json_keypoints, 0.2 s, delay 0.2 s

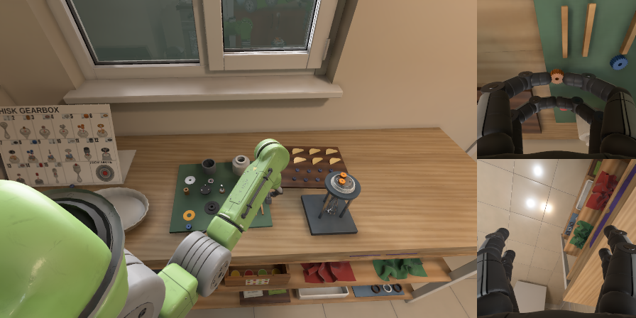R 474 -426 185, 0 0 -100, 64 77 0, 126, tips 18 -74 147, 18 74 147, -18 74 147, -18 -74 147. L 583 190 30, 23 11 -97, -44 90 0, 12, tips 18 14 130, 18 -14 130, -18 -6 130, -18 6 130. Base. Head 28 46. Camera 105 37 705, 61 33 -72, 47 -88 0
{"right": {"points": [473.6, -425.6, 305.1, 426.8, -481.7, 185.0, 520.5, -369.6, 185.1], "thumb": [18.4, -73.8, 146.7], "index": [18.4, 73.7, 146.7], "middle": [-18.4, 73.7, 146.7], "ring": [-18.4, -73.7, 146.7]}, "left": {"points": [555.2, 176.1, 146.1, 575.7, 203.8, 30.0, 589.9, 175.2, 30.1], "thumb": [18.5, 14.2, 130.4], "index": [18.4, -13.7, 130.3], "middle": [-18.4, -6.2, 129.7], "ring": [-18.4, 6.1, 129.8]}, "base": [0.0, 0.0, 0.000], "head": [0.489, 0.799]}

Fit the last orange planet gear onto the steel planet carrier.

{"right": {"points": [473.3, -425.9, 305.1, 426.5, -482.0, 185.1, 520.2, -369.8, 185.1]}, "left": {"points": [561.1, 144.0, 210.4, 592.3, 153.0, 94.4, 591.7, 133.0, 94.5], "thumb": [18.5, 10.2, 128.4], "index": [18.4, -6.6, 127.4], "middle": [-18.4, -0.2, 126.7], "ring": [-18.4, 1.1, 126.8]}}
